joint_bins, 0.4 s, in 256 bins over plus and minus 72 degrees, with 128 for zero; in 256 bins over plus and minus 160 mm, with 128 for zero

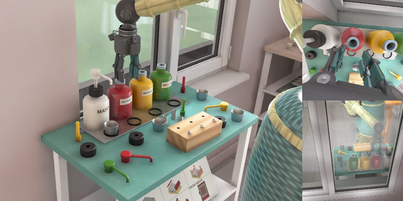R joints 130 9 48 82 -43 -69 49, 806 51 185, 1 0 -100, 0 -100 0, 49. Torso joints 453. Camera -298 719 751, 72 -51 -46, -56 -83 5

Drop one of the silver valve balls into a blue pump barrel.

138 137 126 157 124 139 140 88 128
